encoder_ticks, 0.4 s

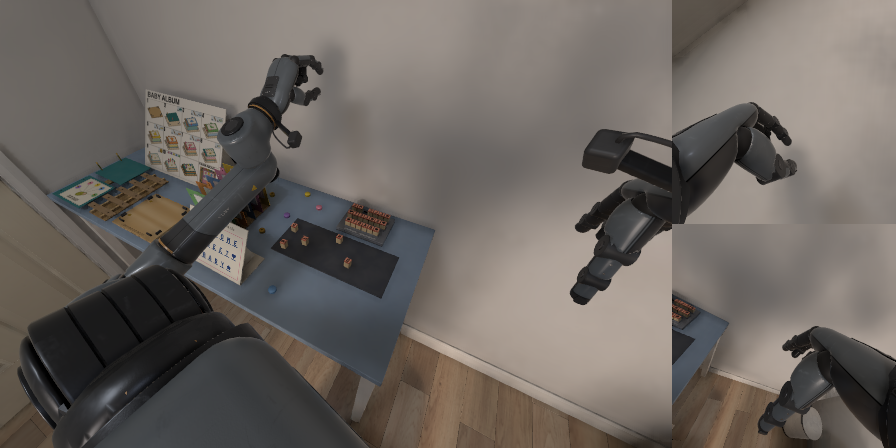R joints 94 67 -55 120 -99 94 -107, 440 -53 382, 0 0 -100, 100 0 0, 96, tips 17 -13 122, 29 106 123, 6 107 125, -18 107 121. L joints -14 48 24 117 -32 -13 93, 549 488 437, 96 8 -28, -26 -22 -94, 11, tips 16 -27 124, 25 -66 125, 6 -44 75, -13 -40 67. Torso joints 666. Camera 111 53 622, 53 45 -72, 65 -76 0
3114,2813,1419,3416,920,3120,831,96,17,-13,122,29,106,123,6,107,125,-18,107,121,1889,2592,2321,3375,1689,1902,3107,11,16,-27,124,25,-66,125,6,-44,75,-13,-40,67,666

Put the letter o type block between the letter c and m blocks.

3115,2813,1419,3415,921,3120,831,96,17,-13,122,29,106,124,6,107,125,-18,107,121,1884,2600,2316,3381,1718,1869,3091,11,16,-27,124,25,-65,125,6,-44,75,-13,-40,67,665
